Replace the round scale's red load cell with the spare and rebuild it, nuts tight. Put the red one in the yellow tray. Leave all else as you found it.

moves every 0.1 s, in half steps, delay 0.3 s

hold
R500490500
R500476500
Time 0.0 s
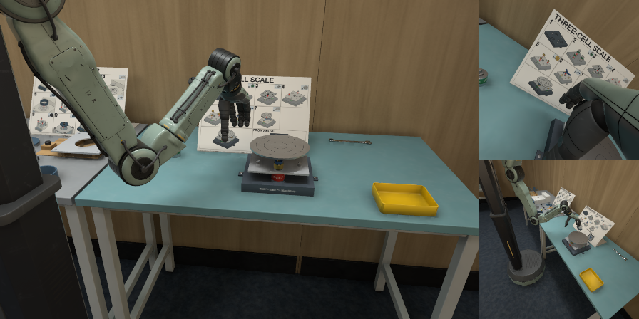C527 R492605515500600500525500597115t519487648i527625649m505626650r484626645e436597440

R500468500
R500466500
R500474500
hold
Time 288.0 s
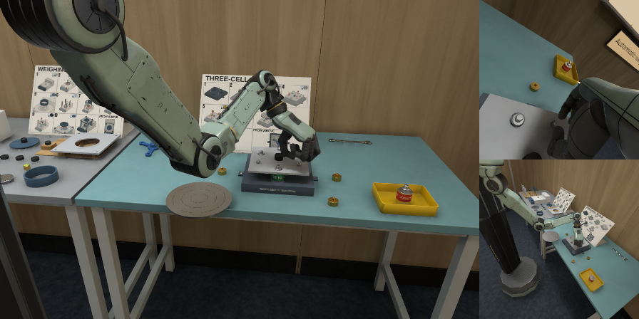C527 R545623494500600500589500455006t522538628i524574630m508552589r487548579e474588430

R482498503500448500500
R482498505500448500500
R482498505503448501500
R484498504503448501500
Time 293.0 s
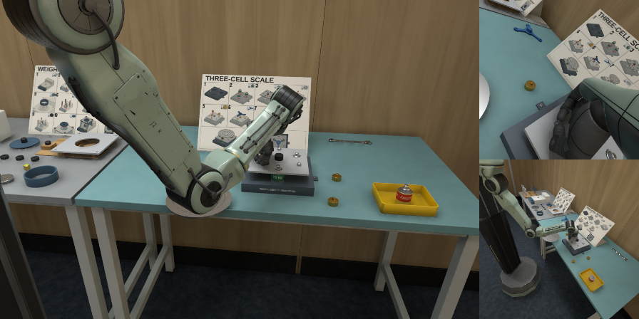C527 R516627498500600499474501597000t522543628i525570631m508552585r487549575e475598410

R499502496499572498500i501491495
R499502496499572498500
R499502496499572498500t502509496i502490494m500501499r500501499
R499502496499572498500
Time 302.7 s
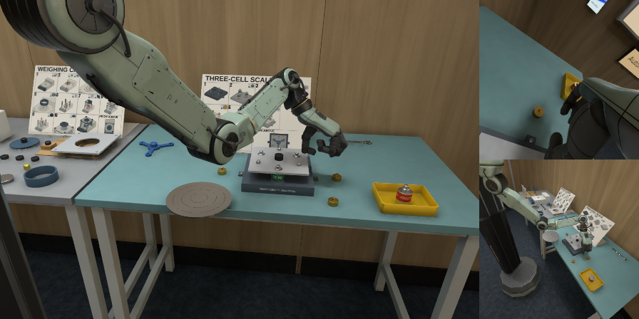C527 R567621497502600498595497470023t522527629i522586630m508552589r487548580e486579434

R504530500
hold
R498500501
R501502502500500500500
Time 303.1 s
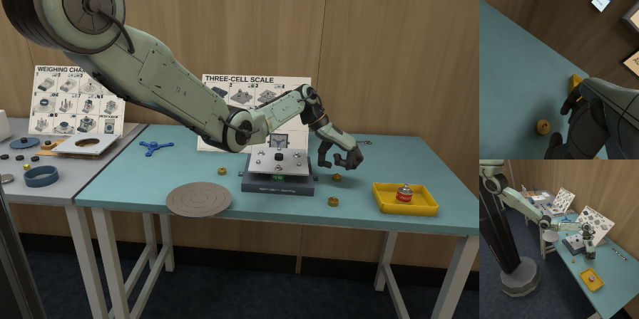C527 R579633497503600498596496471023t522527629i522586630m508552589r487549580e492573436

hold
R500500500
R498502501
R502510512
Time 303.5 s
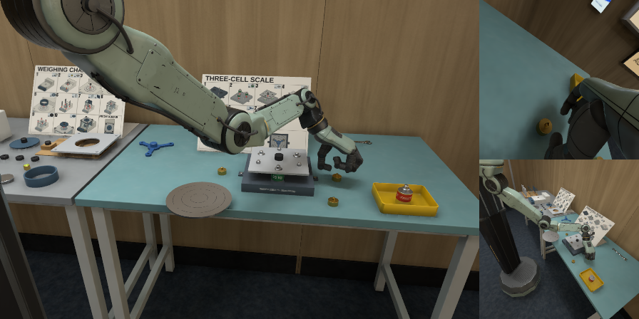C527 R578634497505600499596495471023t522527629i522586630m508552589r487548580e492574435

R508522521
R506532515
R500536506t500502500i500498500
R500530500t500505500i500495500
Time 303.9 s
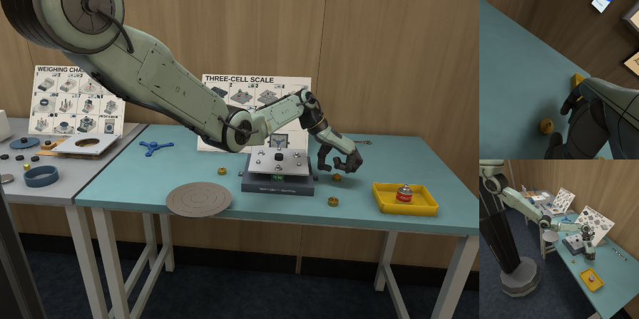C527 R579635498505600499596495471023t522527629i522586630m508552589r487548580e493572436

R499520498
R500508500i500495500
R501502502t500502500i500495500
Ri500495500
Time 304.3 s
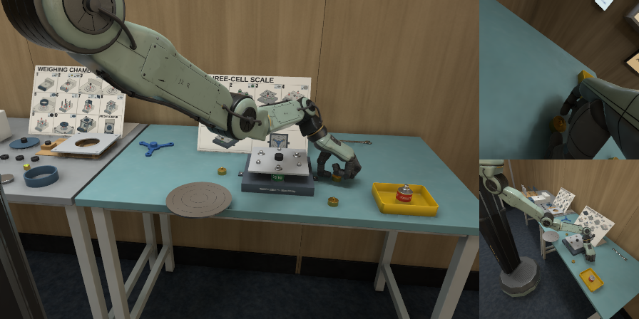C527 R579643500504600498596495471020t522529629i523584630m508552589r487548580e495567440

Ri500498500
Rt501500499i501498498r500500499
Rt501504498i501495497m500500497r500500496
Rt501506498i501493497m500500496
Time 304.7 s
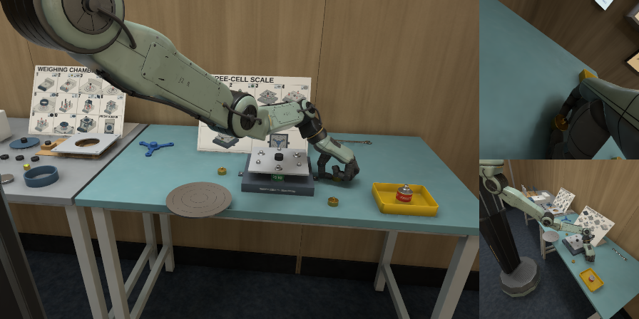C527 R580644500504600498596495471014t522532629i523578631m508552589r487548580e495566440

Rr500500496
R500494500t500507498i501492498m500500496r500500497
R500488500m500500496r500500497
R500478500t500507497i501491497m500500496r500500497
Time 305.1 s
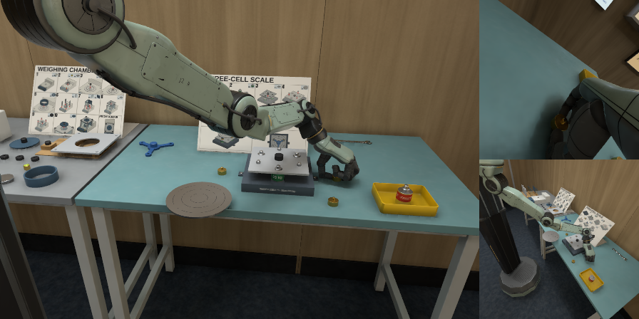C527 R579644500504600498596495471012t523533628i524577630m508552587r487549577e495566440

R499472498m500500496r500501497
R500472500
R499476498m500500496r500501497
R500486500
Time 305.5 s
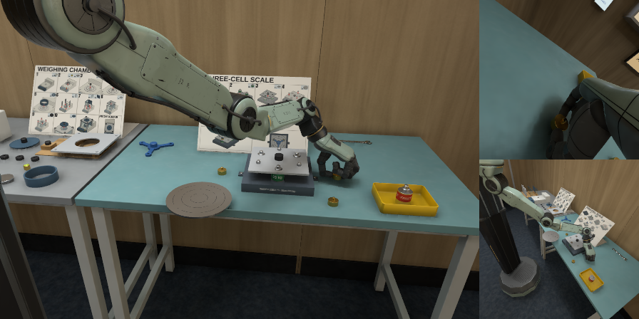C527 R579641500504600499596495471012t522534629i523577631m508552582r487549573e494568439

R500496500m500501497r500501497
hold
hold
R490484512m500501499r499501499
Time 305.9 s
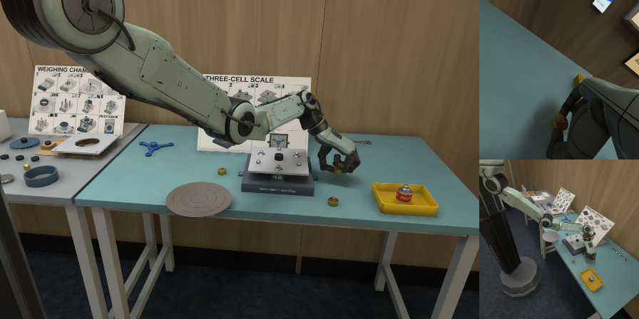C527 R579636500504600499596495471012t522534629i523577631m508552578r487550570e494569438

R476466526500498500500
R459450539500496500500
R444444545500494500500
R433442543500494500500
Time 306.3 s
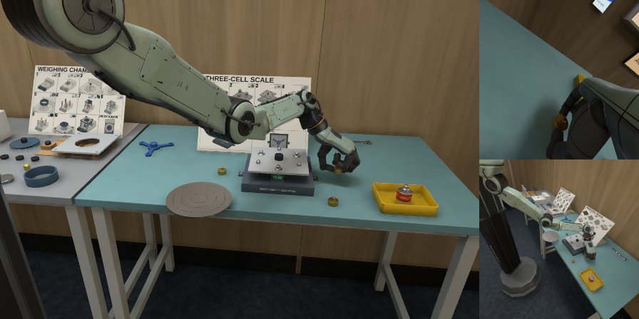C527 R579635501504600499596495471012t522534629i523577631m508554576r487551568e493569439

R422448537498494501500
R414468516498494501500
R412490495501494502500
R431512488
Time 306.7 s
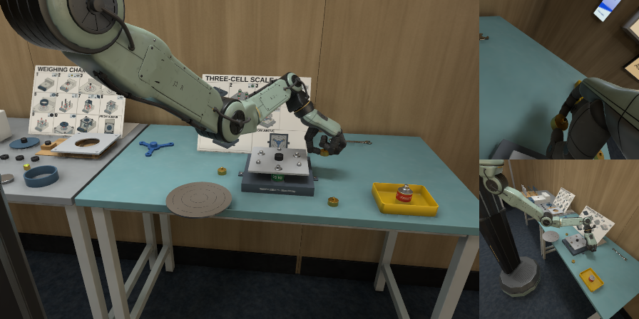C527 R569625509505600499596495474012t522534629i523577631m508554575r486551567e487571442

R458522491498498501500
R481516495
hold
R500500500
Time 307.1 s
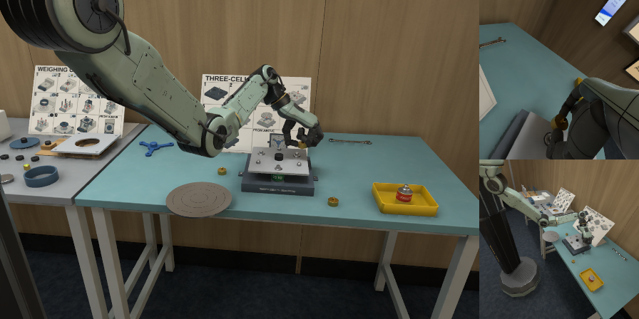C527 R550620512505600500598495478012t522534629i523577631m508554575r486551567e477580439

hold
R500500500501500502500
R500510500
R499518498503498501500
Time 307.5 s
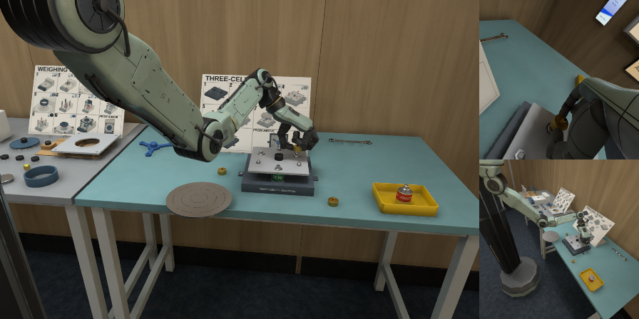C527 R547622511505600499598495479012t522534629i523577631m508554575r486551567e476581438

R499518498
R499514498
hold
hold
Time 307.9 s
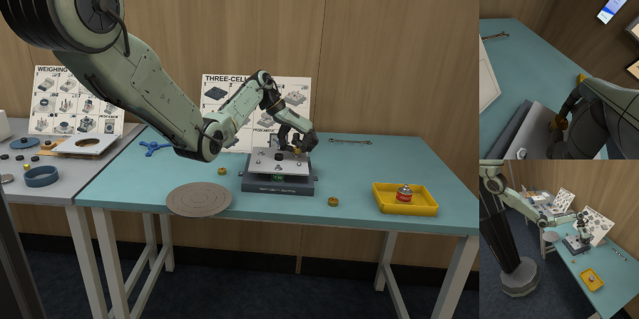C527 R547624511504600500598496480012t522534629i523577631m508554575r486551567e476582437

Rt500505498i501493497
Rt500502499i500498499
Rt500499500i500501500
hold
R502502499t500498500
Ri500501500
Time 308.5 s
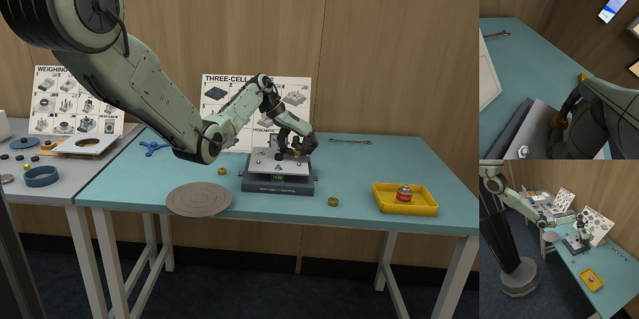C527 R547626511504600500598496480013t522534629i523577631m508554575r486551567e475582437

Rt500496501i500503500
R500500500t500493500i499508499m500499504r500499504
Rt500493500i499506499m500498508r500499506
Rt500497500i499504500m500499510r501499506
Rt500501500m500499509r501499507
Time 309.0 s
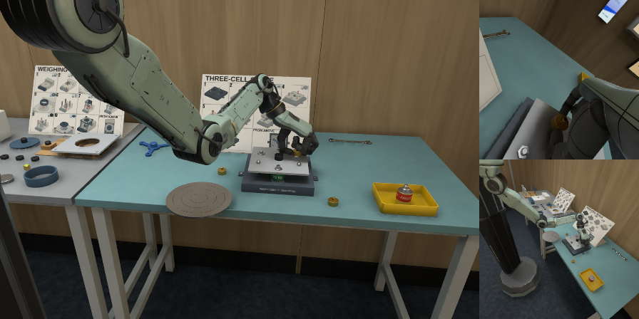C527 R547626511504600500598496480016t522532629i523579631m508554575r486551567e475582437

Rm500500506r501499506
R500498500r500498505
R500482500i500499500m500500502r500499503
R496466500
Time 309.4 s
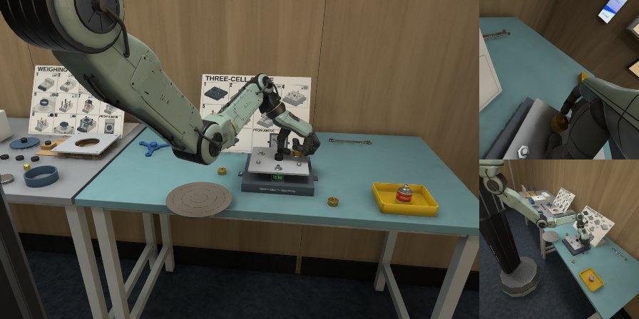C527 R547626511504600500598496480025t522525629i522586630m508552584r486550573e475582437

R476456499500496500500
R449458496500492500500
R419472495500488500500
R399486494498484501500
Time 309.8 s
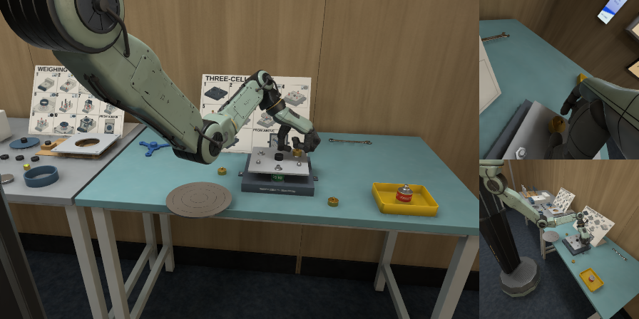C527 R547622511504600500598496480022t522527629i522585631m508552589r487548579e475582437

R388496494498480501500
R386500494498478501500
R388502494498478501500
R388504494498478501500
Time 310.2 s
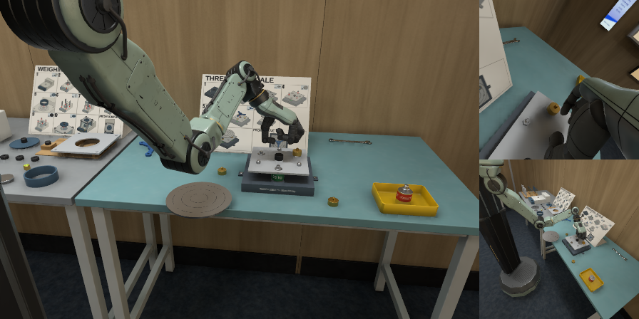C527 R531616510504600501599496489022t522527629i522585631m508552589r487548580e467588433

R390514493498478501500
R395528493498480501500
R415556496498482501500
R441576497499484503500
